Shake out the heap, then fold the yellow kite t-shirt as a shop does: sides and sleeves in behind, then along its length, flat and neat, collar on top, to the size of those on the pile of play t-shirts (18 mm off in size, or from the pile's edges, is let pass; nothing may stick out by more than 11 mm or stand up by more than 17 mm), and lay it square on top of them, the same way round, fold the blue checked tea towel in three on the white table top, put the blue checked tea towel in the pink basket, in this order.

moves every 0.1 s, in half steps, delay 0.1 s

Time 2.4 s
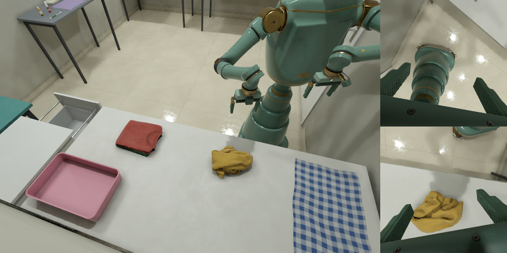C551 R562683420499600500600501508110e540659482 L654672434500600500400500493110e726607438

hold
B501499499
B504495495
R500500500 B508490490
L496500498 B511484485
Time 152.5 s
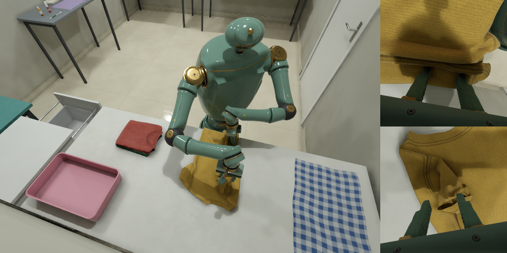C551 R537722346500600500405500531045e477685383 L557739415520598494531500595045e618688423

L491496504502500506500
L496488501504500512500
L500474497504500515500
L504462495504500512500
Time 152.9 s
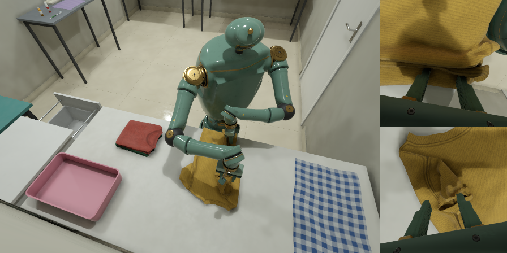C551 R537722346500600500405500531045e477685383 L555736415513599496531500595045e620689423

L507452492504500512500
L508444491505500514500
L514440489505500514500e531478495
L514442489504500512500e528480497
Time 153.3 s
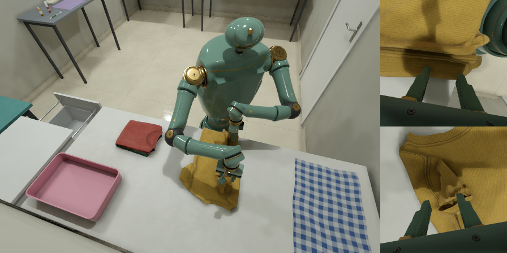C551 R537722346500600500405500531045e477685383 L557726413505600499531500595045e626683422

L510464493503500508500
hold
hold
hold
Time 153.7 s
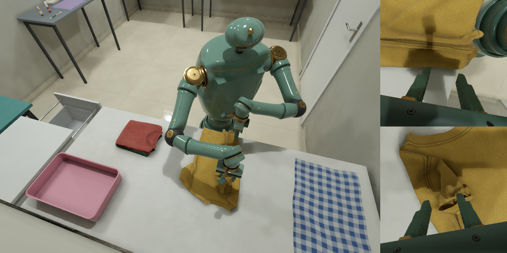C551 R537722346500600500405500531045e477685383 L558720412500600500531500595045e628682422

L499520506
L499540508
L499546508
L499544508
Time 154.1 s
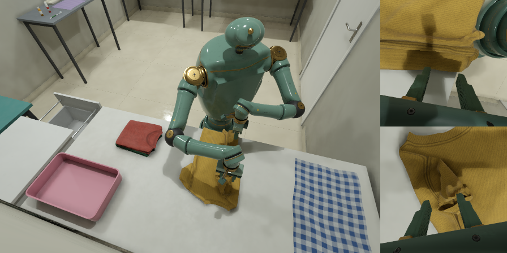C551 R537722346500600500405500531045e477685383 L558726413500600501531500595045e628687424

L499540508
L500534507e497536520
L499530506
L500528503
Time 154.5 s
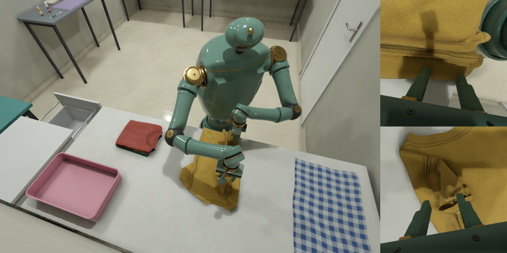C551 R537722346500600500405500531045e477685383 L558734414500600501531500595045e628695428

L500524503
L500520503
L501514502
L500512500
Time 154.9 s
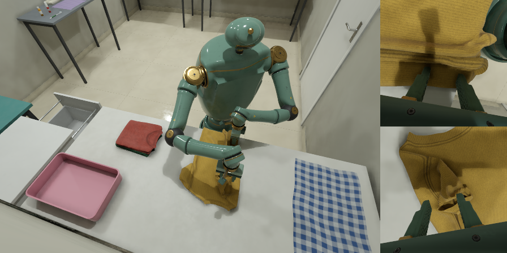C551 R537722346500600500405500531045e477685383 L558739414500600500531500595045e628698430

hold
L501508502
hold
hold
hold
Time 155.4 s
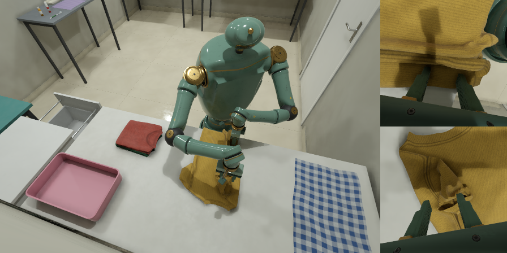C551 R537722346500600500405500531045e477685383 L558739414500600500531500595045e628698430

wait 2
L504508499
L510508497
L515508496
L519508496
L521508495
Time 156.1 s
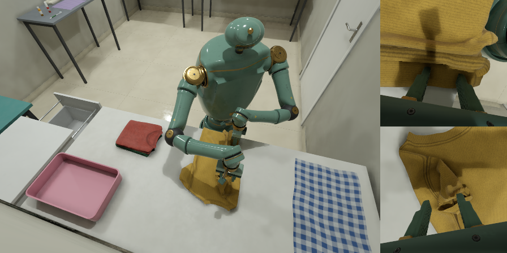C551 R537722346500600500405500531045e477685383 L561739413499600500531500595045e630698430

L521508495
L522508493
L524508492e514510509
L524508492
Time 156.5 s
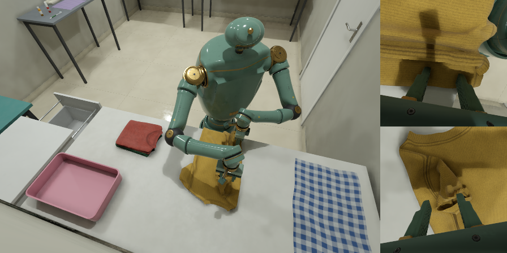C551 R537722346500600500405500531045e477685383 L564739412499600500531500595045e633699432

L524508495
L522508493
L522508493
L521508495
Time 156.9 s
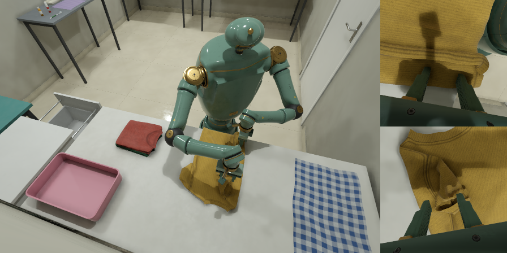C551 R537722346500600500405500531045e477685383 L568739410499600500531500595045e636699433

L519508496
L518508494
L515508496
L509508498
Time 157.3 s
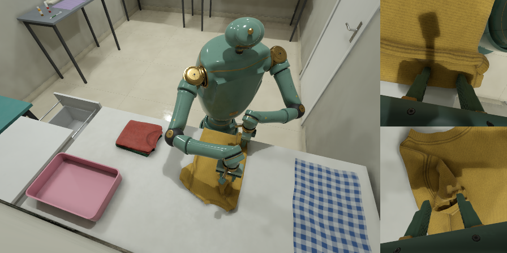C551 R537722346500600500405500531045e477685383 L571739409499600500531500595045e639699434

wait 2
L504508499
hold
R501514502
R504532505
R506542505
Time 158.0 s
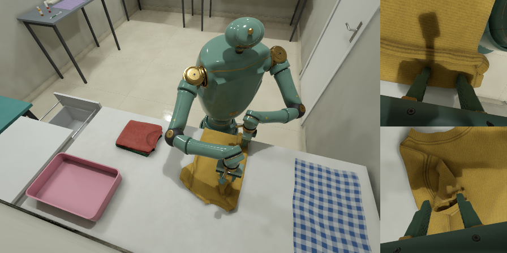C551 R537724346500600500405500531045e478687383 L572739409499600500531500595045e639699434

R506542505
R505538506e508530514
R504532505
R502524503
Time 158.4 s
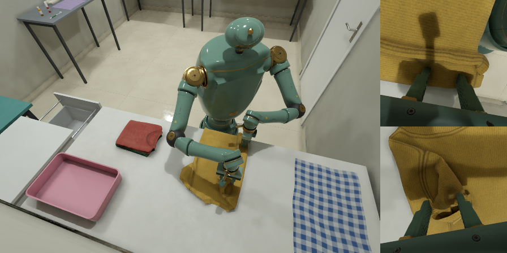C551 R538733348500600500405500531045e479693386 L572739409499600500531500595045e639699434

R502516503
hold
hold
R500500500500500500491
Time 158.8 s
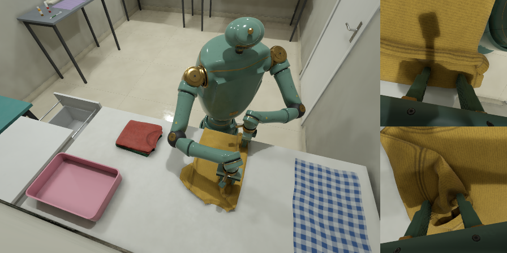C551 R539736348500600500405500531045e479694387 L572739409499600500531500595045e639699434

hold
hold
hold
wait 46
R502500499500500500490
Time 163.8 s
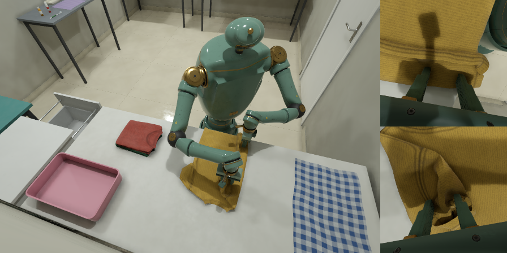C551 R539736348500600500405500531036e479694387 L572739409499600500531500595045e639699434

hold
hold
hold
R500500500500500500490
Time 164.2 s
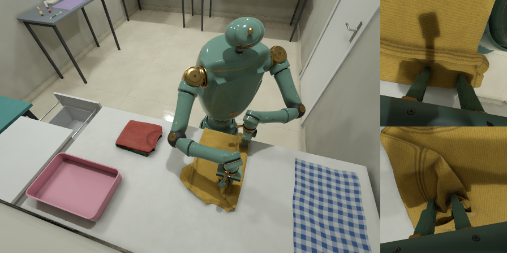C551 R539736348500600500405500531026e479694387 L572739409499600500531500595045e639699434

R500500500500500500490
R500500500500500500492
R500500500500500500492
R500500500500500500495
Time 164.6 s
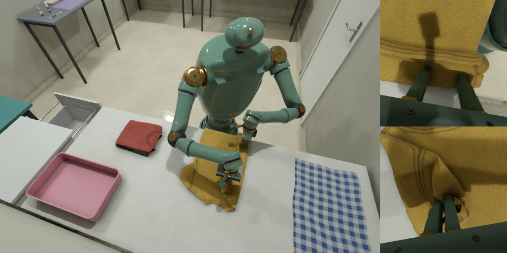C551 R539736348500600500405500531006e479694387 L572739409499600500531500595045e639699434

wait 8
R502500499
hold
hold
hold
hold
R493494500502486493500
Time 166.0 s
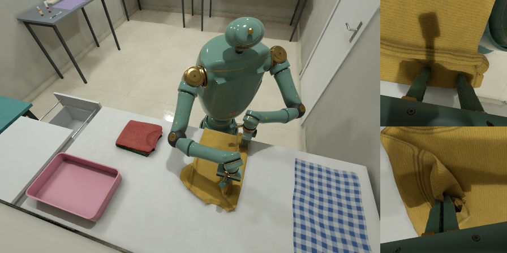C551 R539736348500600500405500531003e479694387 L572739409499600500531500595045e639699434

R483488500505472486500
R478486501505466484500
R480486500505464484500
R482488499505466484500
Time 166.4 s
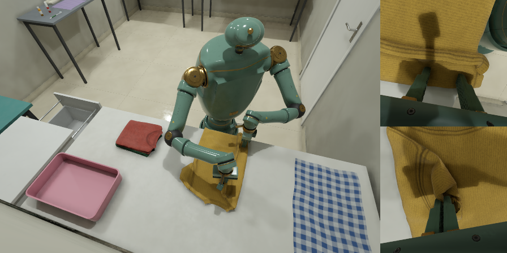C551 R535734348511599505401510508003e474694389 L572739409499600500531500595045e639699434

R483492500505466484500
R483494500505466484500
R484494499504468482500
R486498501504472482500
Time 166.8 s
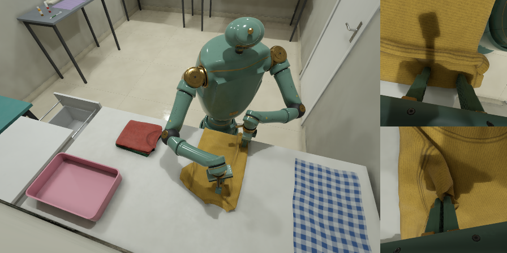C551 R531732348521597513404523484003e470695391 L572739409499600500531500595045e639699434

R486500501504476485500
R484500499504478485500
R486502498504478485500e499512508
R486502498505478484500
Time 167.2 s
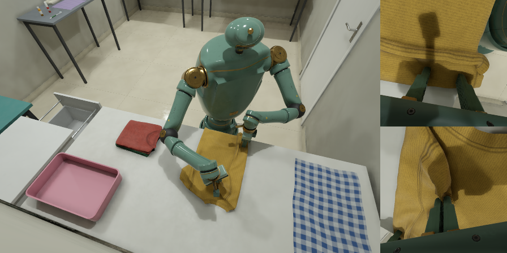C551 R528732348530593520412535468003e469697393 L572739409499600500531500595045e639699434

R487504500505478484500
R487504500504480485500
R487506500504480485500
R487508500502478483500
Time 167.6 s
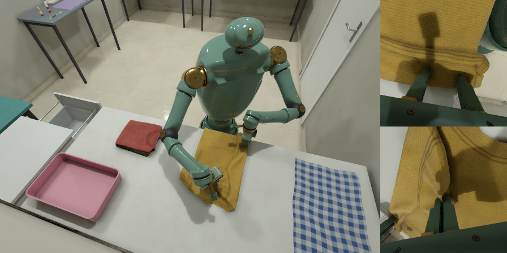C551 R525733348537588529423547456003e469698394 L572739409500600500531500595045e639699434

R489510498502478483500
R490512500504478485500
R492512499503480488500
R494508499501488492500
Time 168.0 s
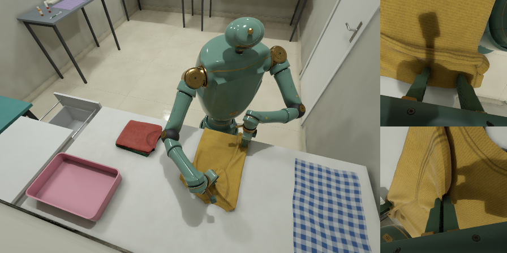C551 R522736348542583537437556446003e471699393 L572739409499600500531500595045e639699434

hold
R500500500
hold
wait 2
R500500500502500499514 L503496500
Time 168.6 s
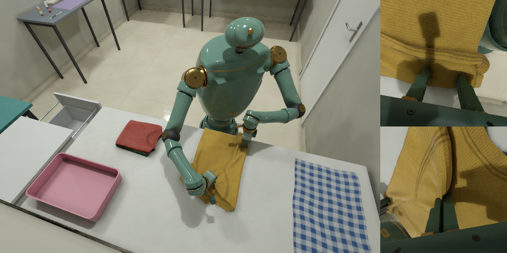C551 R522736348543582538439557445003e471699393 L572739409499600500531500595045e639699434

R499500498502500499517 L503482500
L501474502
R496498498 L500470503
R491496492 L498472501e500482490
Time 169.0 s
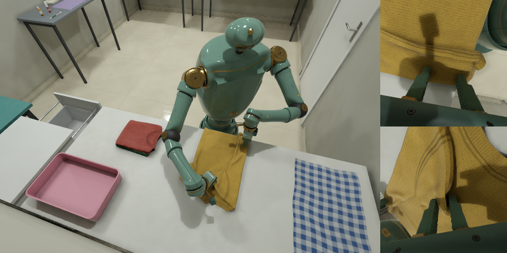C551 R522736347543582539439558446020e471699393 L572734409500600500531500595045e640694431

R486494485498500501504 L500474500
R482492483 L502476499500502500500
R480488487498500501503 L503476498500504500500
R479486495495498506500 L506476495500506500500
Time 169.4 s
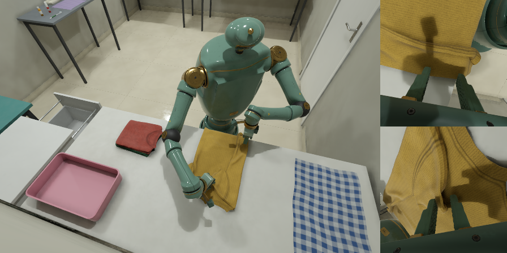C551 R518734344543582538439557445027e471696391 L573729409500600500533500595045e640690429

R480488503488498511500 L511476494500506500500
R480486507485498514500 L512476493500506500500
R480484510486496515505 L516478491500504500500
R480482513486496515500 L519480489500504500500
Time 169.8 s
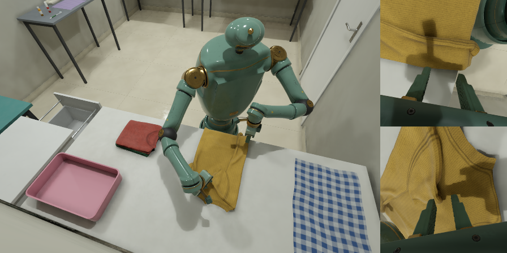C551 R514731345533589530435545439032e466695393 L575724407500600500536500593045e643686428

R482482516488498514503 L522480486500506500500
R480480520488498514500 L525478484
R479476523486496515500 L527480483500504500500e515492504
R480474527485496514500 L529480481500506500500e515494504
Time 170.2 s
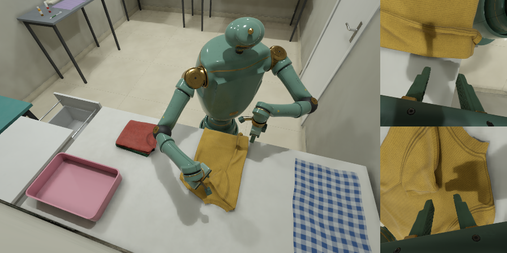C551 R509727349522595521432531434035e459692396 L581720404500600500540500592045e646683428

R480472530487498512505 L532482479500506500500e518490504
R481468534488498514500 L536482478500506500500e519488506
R481466539488496514500 L536482478500504500500e519490509
R482466546488496514500 L539482476500504500500e516492508
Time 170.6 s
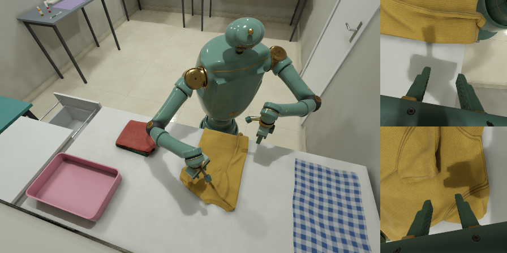C551 R505720356512599511431516429040e450686399 L588716399500600500544500590045e651681430

R481464551488498514505 L540484473500506500500
R480462557488498514500 L543486473
R482462556488496514500 L541486475499504498500
R489476538494498509500 L527490483
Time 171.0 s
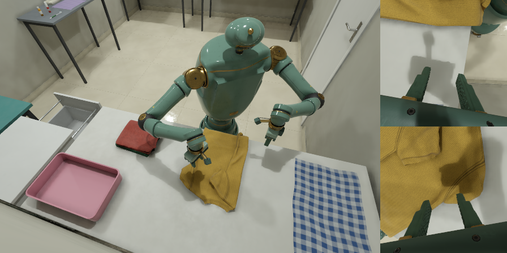C551 R502712367501600501432501427045e442677403 L597713393500600500547500588045e654679432

hold
L500500500
R500500500
hold
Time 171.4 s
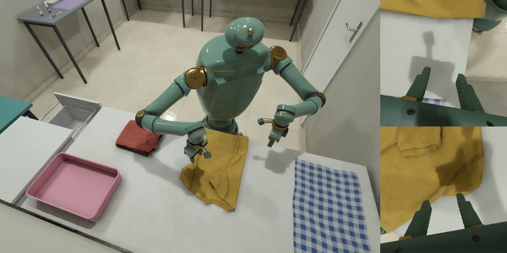C551 R501711369500600500431500427045e441676404 L598712392500600500547500588045e655679432

hold
hold
R501498502
hold
hold
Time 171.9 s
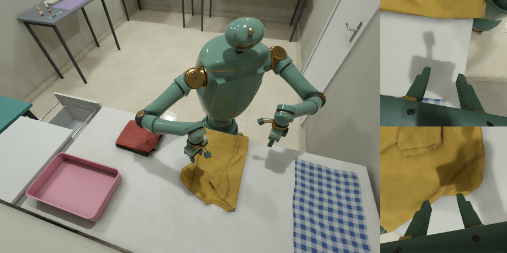C551 R501711369500600501432500427045e441676404 L598712392500600500547500588045e655679432

R498498501
hold
B500500499
B500502493
B500505485
B501508477
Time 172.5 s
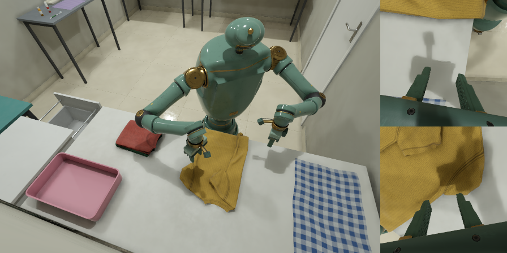C551 R500711370500600501430500428045e440676406 L597712391500600500548500588045e654679430

B501511470
B501513462
B501515455
B501518448
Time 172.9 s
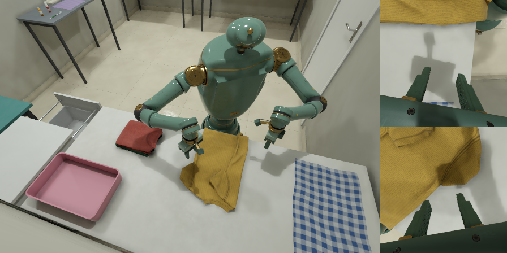C551 R493711377500600501424500435045e437676420 L592712388500600500557500582045e652679420

B501520442
B502521436
B502523431
B502524428
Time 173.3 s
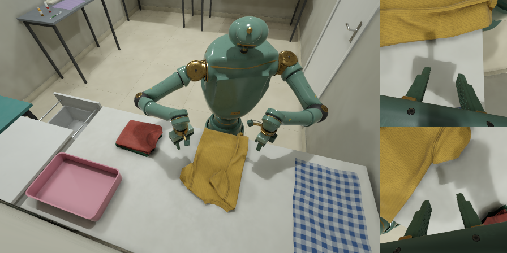C551 R481711391500600501413500450045e434676445 L581712384500600500571500571045e645679404

B503526423
B503527421
B503528419
B503528418
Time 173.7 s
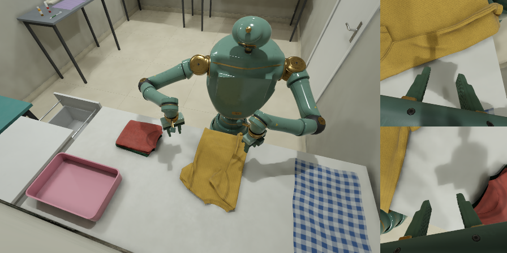C551 R470711412500600501404500472045e437676476 L565712382500600500585500552045e633679386

B503528417
R500500500 B503528417
B503527418
B503527419
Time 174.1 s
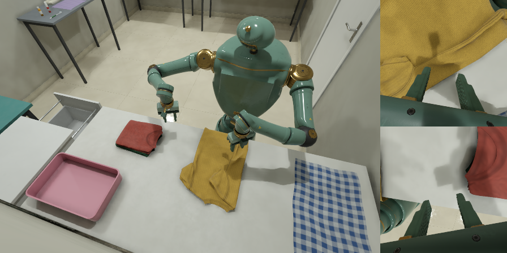C551 R464711436500600500400500497045e448676506 L549712384500600500596500530045e615679371

B502526422
B502525425
B502524430
B502523434
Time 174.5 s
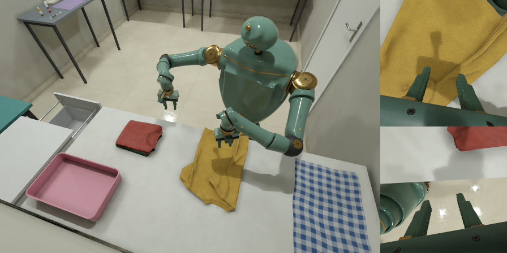C551 R464711460500600500402500520045e465676531 L535712389500600500600500506045e597679361

B502520440
B502518445
B501517451
B501514459
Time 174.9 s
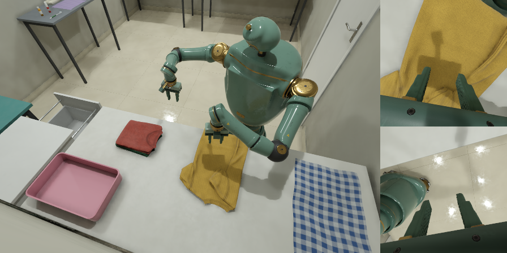C551 R468711477501600500407500537045e480676547 L525712395500600500599500489045e582679357

B501511466
B500509474
B500507482
B500504490
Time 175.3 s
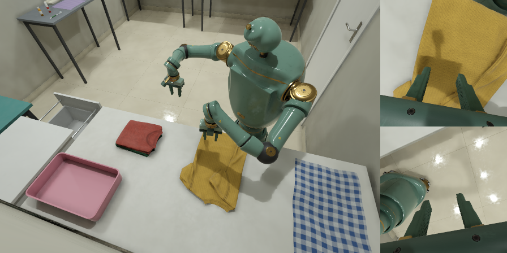C551 R471711486501600500411500546045e489676553 L520712399500600500598500479045e574679356

hold
hold
hold
hold
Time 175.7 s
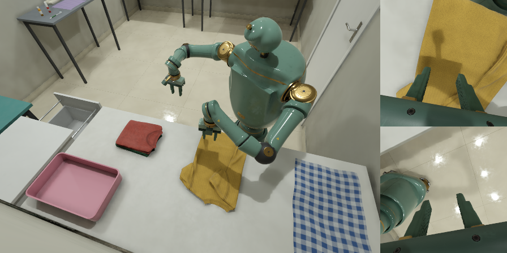C551 R472711487501600500412500547045e490676554 L520712400500600500598500478045e574679356

R514502485500498500500 L490502490498502501500
R525506469500496500500 L479504478496502501500
R533508458500496500500 L470504470496502501500
R539510451500496500503 L467504465496504501500
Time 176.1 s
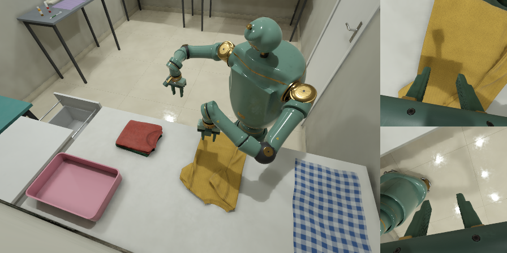C551 R475712482501600501411500545045e487678549 L517713397500600498597500477045e573679357

R544510448498494501500 L463506463497504502500e492500506
R547512443498494501497 L459506461495502504500e491492504
R551512437500496500500 L456506458494502502500
R551512435500496500500 L455508456494504502500
